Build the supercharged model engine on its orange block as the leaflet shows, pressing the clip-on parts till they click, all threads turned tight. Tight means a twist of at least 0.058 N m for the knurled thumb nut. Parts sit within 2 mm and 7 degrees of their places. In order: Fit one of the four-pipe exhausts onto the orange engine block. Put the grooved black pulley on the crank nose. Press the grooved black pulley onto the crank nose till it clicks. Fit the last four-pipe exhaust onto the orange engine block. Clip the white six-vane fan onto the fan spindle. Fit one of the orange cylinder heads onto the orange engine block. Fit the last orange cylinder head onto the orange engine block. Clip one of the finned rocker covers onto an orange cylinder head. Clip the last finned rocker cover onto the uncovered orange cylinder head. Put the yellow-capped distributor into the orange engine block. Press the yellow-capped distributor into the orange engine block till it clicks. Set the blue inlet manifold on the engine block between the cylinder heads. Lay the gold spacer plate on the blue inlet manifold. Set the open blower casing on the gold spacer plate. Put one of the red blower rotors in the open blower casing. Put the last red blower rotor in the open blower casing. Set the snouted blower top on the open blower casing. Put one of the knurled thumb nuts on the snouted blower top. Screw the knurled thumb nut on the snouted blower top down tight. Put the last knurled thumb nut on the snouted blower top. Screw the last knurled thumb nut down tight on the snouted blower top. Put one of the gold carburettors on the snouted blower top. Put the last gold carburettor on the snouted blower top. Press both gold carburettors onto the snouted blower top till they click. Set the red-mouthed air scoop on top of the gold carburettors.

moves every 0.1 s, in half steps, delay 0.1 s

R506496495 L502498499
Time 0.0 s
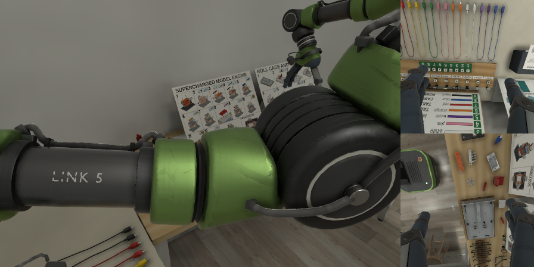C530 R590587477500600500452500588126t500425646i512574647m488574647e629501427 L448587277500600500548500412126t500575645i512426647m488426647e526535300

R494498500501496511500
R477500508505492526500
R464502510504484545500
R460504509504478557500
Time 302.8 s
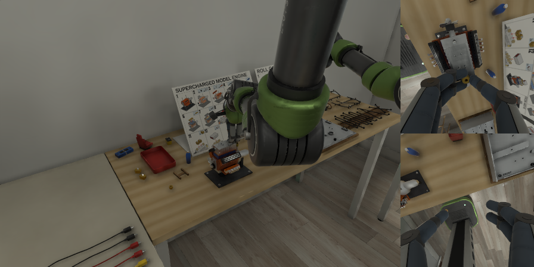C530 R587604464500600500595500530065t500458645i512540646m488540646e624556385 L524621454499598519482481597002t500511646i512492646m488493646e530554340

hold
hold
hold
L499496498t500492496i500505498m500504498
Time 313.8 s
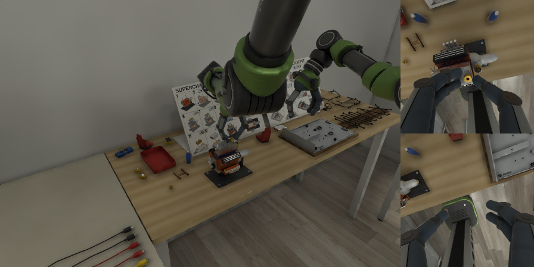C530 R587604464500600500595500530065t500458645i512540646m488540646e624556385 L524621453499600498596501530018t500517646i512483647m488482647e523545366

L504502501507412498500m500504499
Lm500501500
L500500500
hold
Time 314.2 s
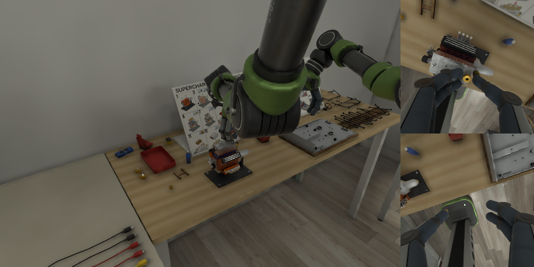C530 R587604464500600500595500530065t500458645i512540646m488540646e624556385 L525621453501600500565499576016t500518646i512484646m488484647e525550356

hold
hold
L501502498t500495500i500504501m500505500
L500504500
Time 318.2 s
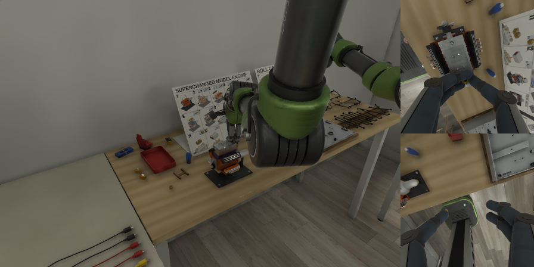C530 R588604464500600500595500530065t500458645i512540646m488540646e624556385 L524621454498598520485480597000t500510645i512499643m488490647e530554340

hold
L499498496t500495498m500505498
L499496496501496498500t500499500m500501500
L500494494498470493500t500501500i500499500m500499500
L502490494495442488500t500502500i500497500m500497500
L501490496492412483500t500503500i500495501m500496500
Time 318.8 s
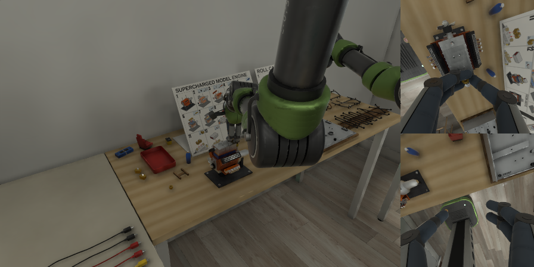C530 R587604464500600500595500530065t500458645i512540646m488540646e624556385 L524621453499598520482480596001t500512646i512499643m488489647e530554340

L501492498491386481500t500504499i500489502m500495500
L500494500489368482500t500504499i500486503m500497500
L497494503488358484500t500504499
L497494503487354486500t500501500
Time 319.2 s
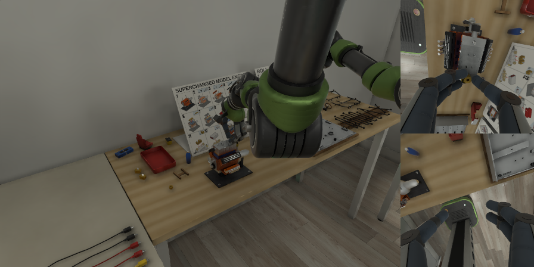C530 R587603464500600500595500530065t500458645i512540646m488540646e624556385 L524621452500599514435490575013t500517645i512490645m488484647e531553346

L497494503487352488500i500498501
L499494502484352491500
L500494500483352493500
L499494498485352495500
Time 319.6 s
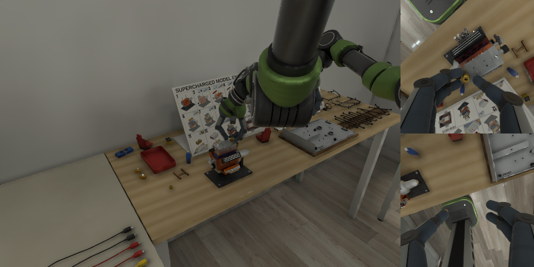C530 R587604464500600500595500530065t500458645i512540646m488540646e624556385 L524621453500600507400500508017t500518645i512484646m488484647e534547363

L500494494488352497500
L500494494492352498500t500499500
L500496494496352499500
L500496494499352498500
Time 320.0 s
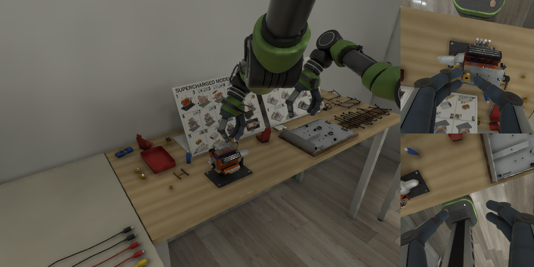C530 R587604464500600500595500530065t500458645i512540646m488540646e624556385 L524621453500600501424501435018t500519646i512484646m488484647e533535382

L500496494501352496500t500498500
L500496494501352496500
L500498494499352498500
L502498494497352497500
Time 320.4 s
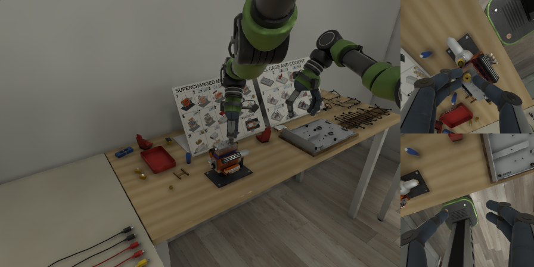C530 R588604464500600500595500530065t500458645i512540646m488540646e624556385 L524621453500600502492502400017t500517646i512484646m488484647e528526391

L501498496497352497500
L501498496497352497500
L501498498499352498500
L502498499501352496500
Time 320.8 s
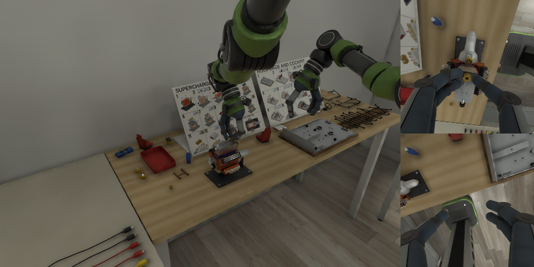C530 R587604464500600500595500530065t500458645i512540646m488540646e624556385 L524621453499600500564501423016t500517646i512484646m488484647e523530387

L501498498501352496500
L503496497503352497500
L501498496502352499500
L503500497502352499500
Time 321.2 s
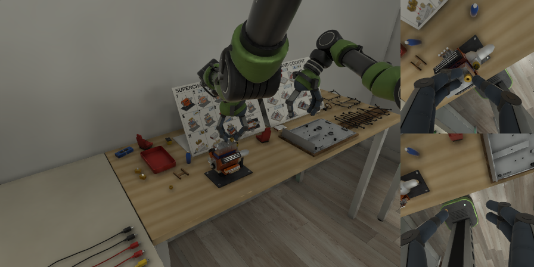C530 R587604464500600500595500530065t500458645i512540646m488540646e624556385 L524621453499600499600501491018t500517646i512484646m488481647e522541373

L502502499504352499500
L502502499507372498500
L502502499507412498500m500504499
Li500499500
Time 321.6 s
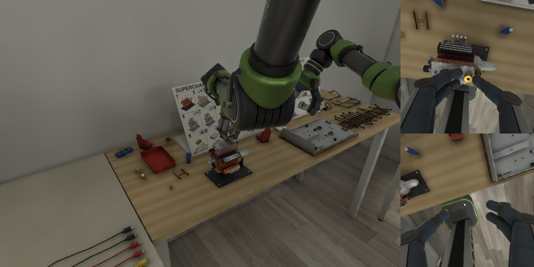C530 R587604464500600500595500530065t500458645i512540646m488540646e624556385 L524621453500600499578501563017t500517646i512484646m488482647e525548359

Lm500501500
hold
Li500498501
hold
